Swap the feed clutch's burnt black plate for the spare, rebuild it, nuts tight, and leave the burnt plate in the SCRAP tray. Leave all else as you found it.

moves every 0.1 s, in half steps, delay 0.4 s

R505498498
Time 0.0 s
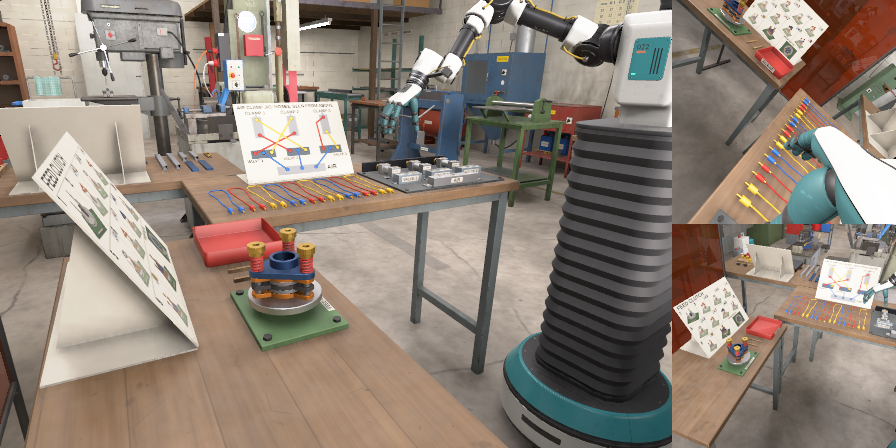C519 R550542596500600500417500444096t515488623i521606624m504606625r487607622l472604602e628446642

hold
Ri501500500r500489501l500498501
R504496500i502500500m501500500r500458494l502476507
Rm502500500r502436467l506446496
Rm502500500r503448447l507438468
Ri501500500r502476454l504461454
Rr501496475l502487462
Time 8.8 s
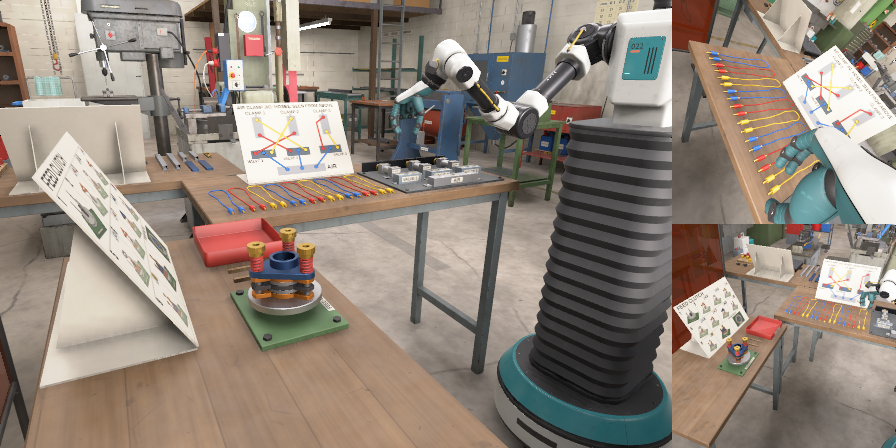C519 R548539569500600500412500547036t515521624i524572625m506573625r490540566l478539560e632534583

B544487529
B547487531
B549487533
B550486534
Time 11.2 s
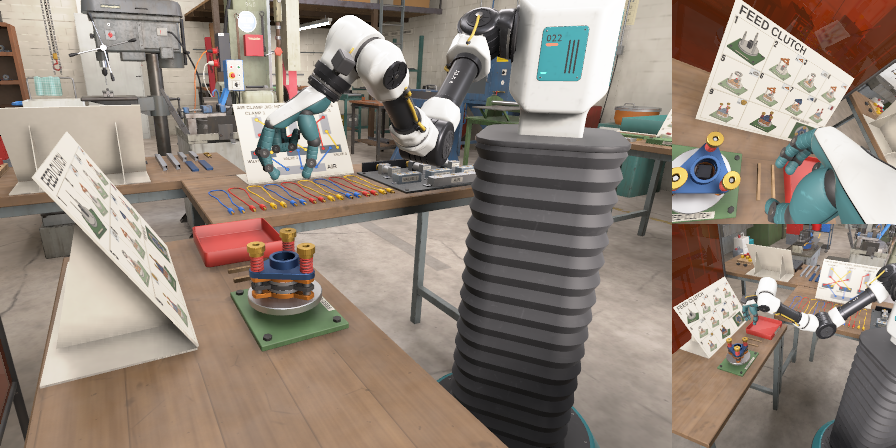C519 R480540427500600500400500499036t515521624i524572625m506573625r490540566l478539560e547534481

hold
hold
hold
hold
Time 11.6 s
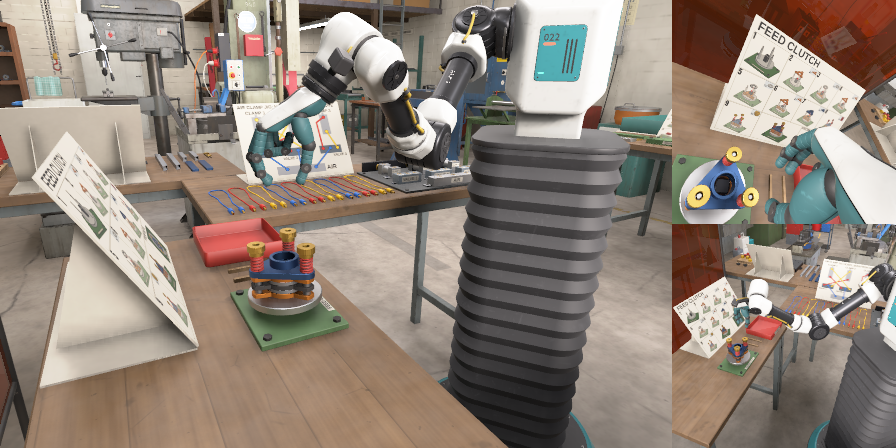C519 R479540419500600500400500496036t515521624i524572625m506573625r490540566l478539560e544534474

hold
R502506501e497508501
R503520503e497524501
R503534503e497540501
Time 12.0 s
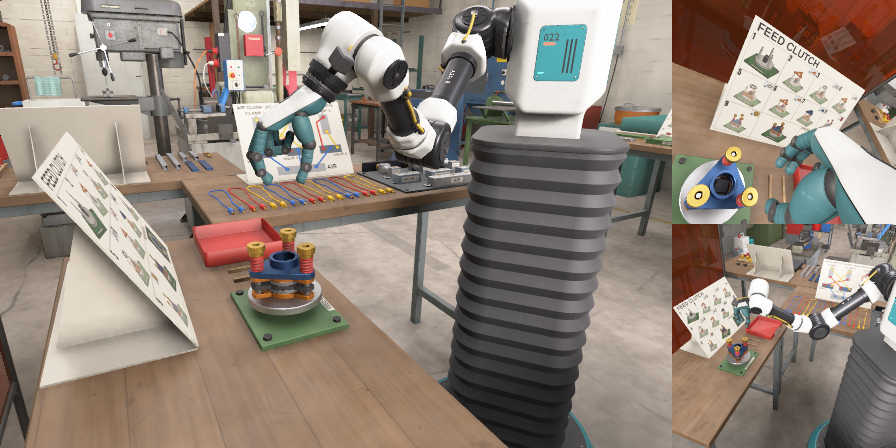C519 R479539419500600500400500496036t515521624i524572625m506573625r490540566l478539560e544534474

R504532501e496540499
R502520501e495528496
hold
R504494501
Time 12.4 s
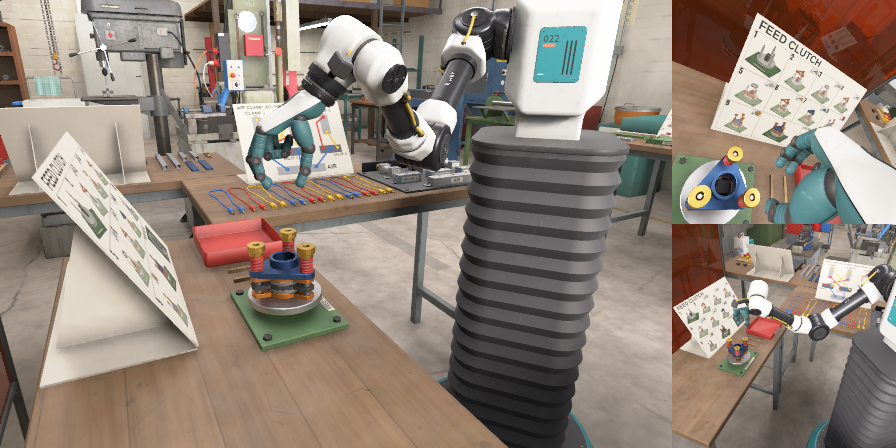C519 R479542419500600500400500496036t515521624i524572625m506573625r490540566l478539560e544536474

hold
hold
hold
R503506499515494501500
